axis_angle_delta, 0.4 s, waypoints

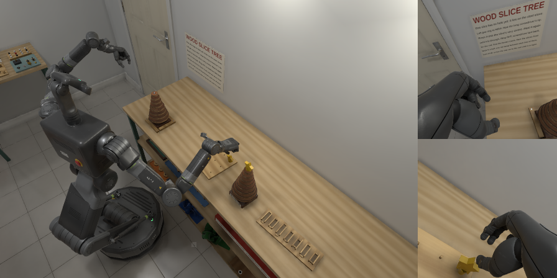R 458 -595 108, 26 -11 -96, 88 -39 28, 26, tips 14 26 125, 24 67 126, 6 67 125, -10 40 66, -21 39 59. L 551 199 362, -4 -40 -92, -100 9 0, 20, tips 15 -22 124, 15 -71 126, 7 -43 74, -10 -40 66, -22 -39 60. Base. Camera -395 -952 1253, 57 33 -75, 50 -86 0

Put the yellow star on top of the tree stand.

right position: 0.0 0.0 -1.4; rotation: -0.95 0.06 0.31 0.2; gripper: 2.6; thumb: 0.0 0.0 0.0; index: 0.0 0.0 0.0; middle: 0.0 0.0 0.0; ring: 0.0 0.0 0.0; little: 0.0 0.0 0.0
left position: 0.0 0.0 0.0; rotation: -0.87 -0.49 -0.03 0.1; gripper: 2.0; thumb: 0.0 0.0 0.0; index: 0.0 0.0 0.0; middle: 0.0 0.0 0.0; ring: 0.0 0.0 -0.1; little: 0.0 0.0 0.0
base: 0.0 0.0 0.0
